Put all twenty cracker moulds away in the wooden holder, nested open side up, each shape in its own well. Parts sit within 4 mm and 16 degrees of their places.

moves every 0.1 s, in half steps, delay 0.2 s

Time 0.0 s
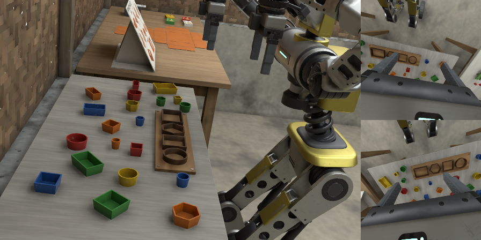C523 R531571572500600500507500400110e541529642 L559564504500600500507500400110e604525450

hold
B505500500
B517500500
B533500500
B546500500
B552500500
B551500500
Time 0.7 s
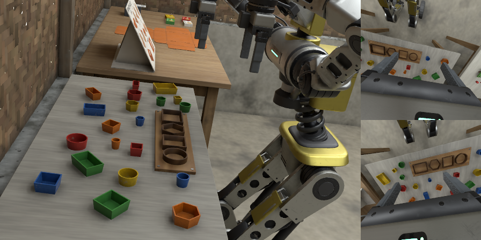C523 R519571571500600500507500400110e528528641 L546564503500600500507500400110e591525449

B543500499
B531500499
B515500500
hold
hold
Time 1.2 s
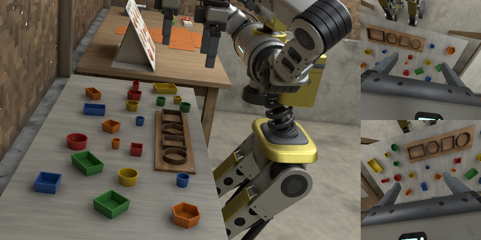C523 R497571569501600500507500400110e507529640 L525564502500600500507500400110e570525448

hold
hold
hold
hold
R501510513500510500490
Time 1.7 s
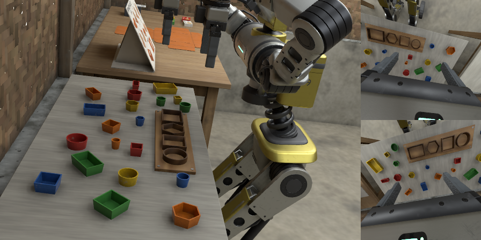C523 R499571569500600500507500400110e508529640 L526564502500600500507500400110e571525448

R501522527500522500500
R502536545500528500500
R503546561500532500500
R501552571500534500500
R502552575500536500500e528526573
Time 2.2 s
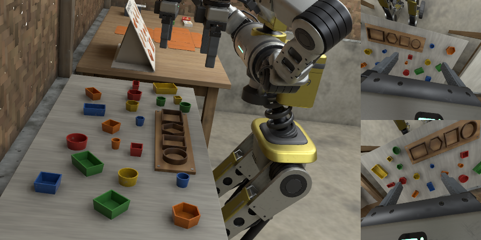C523 R499578579500600500486500401100e510532650 L526564502500600500507500400110e571526448

R502550578500536500500e535526572
R504548579500534500500
R502548581501534499500
R502546581501534499500
R504544582501534501500
